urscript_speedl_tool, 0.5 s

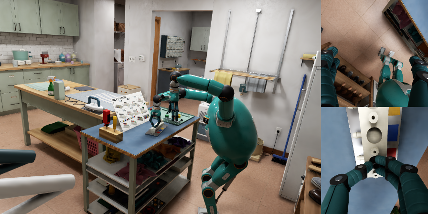R 0 705 1743, -3 100 1, 94 3 -33, 3, tips 0 -11 146, 12 9 147, -12 9 147. L 104 441 1288, 0 100 0, -17 0 98, 126, tips 0 75 145, 12 -74 147, -12 -74 147. Base. Camera 1597, 2 29 96, 100 -7 0

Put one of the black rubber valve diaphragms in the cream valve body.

speedl(in_tool([0.000, 0.000, 0.000, 0.00, 0.00, 0.00]), a=5) # right
rq_move(205) # right
set_thumb([0.000, -0.044, 0.000]) # right
set_index([0.000, 0.011, 0.003]) # right
set_middle([0.000, 0.031, -0.001]) # right
speedl(in_tool([0.000, 0.000, 0.000, 0.00, 0.00, 0.00]), a=5) # left
rq_move(0) # left
set_thumb([0.000, 0.000, 0.000]) # left
set_index([0.000, 0.000, 0.000]) # left
set_middle([0.000, 0.000, 0.000]) # left
set_base([0.000, 0.000, 0.000])
